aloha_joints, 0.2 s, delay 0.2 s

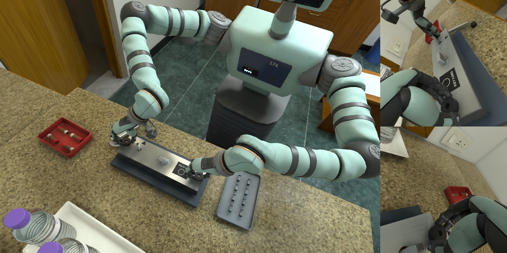R joints 115 63 -102 97 102 -102 148, 625 -260 82, 0 1 -100, 57 -82 -1, 21, tips 12 22 104, 20 56 105, 5 56 105. L joints 94 44 -65 88 106 -68 14, 596 2 83, 0 2 -100, -40 92 1, 21, tips 13 -23 104, 20 -57 105, 6 -57 105. Torso joints 119. Base. Camera 852 72 646, -56 -27 -79, -52 85 8
[1.640, 0.775, -1.128, 1.538, 1.843, -1.184, 0.252, 0.26, 0.013, -0.023, 0.104, 0.020, -0.057, 0.105, 0.006, -0.057, 0.105, 2.010, 1.095, -1.774, 1.689, 1.781, -1.774, 2.585, 0.26, 0.012, 0.022, 0.104, 0.020, 0.056, 0.105, 0.005, 0.056, 0.105, 0.119, 0.000, 0.000, 0.000]

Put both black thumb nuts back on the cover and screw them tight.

[1.631, 0.751, -1.090, 1.467, 1.990, -1.231, 0.003, 0.31, 0.013, -0.021, 0.105, 0.020, -0.059, 0.106, 0.006, -0.060, 0.105, 2.101, 1.027, -1.895, 1.627, 1.916, -1.818, 2.746, 0.32, 0.012, 0.020, 0.104, 0.020, 0.059, 0.105, 0.005, 0.059, 0.105, 0.117, 0.000, 0.000, 0.001]
